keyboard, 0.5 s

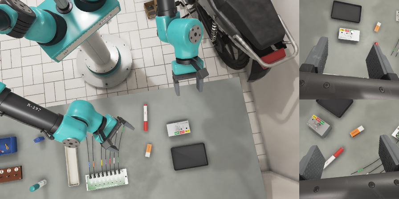R -107 720 -56, 67 60 -44, -57 4 -82, 94. L 135 628 119, 15 61 -78, -99 3 -17, 67. Camera 940, 0 99 13, 100 0 0

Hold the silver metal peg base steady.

R> d96 f36 s12 k4 q16 l6 L> d19 f37 s81 k6 e17 l1 x8
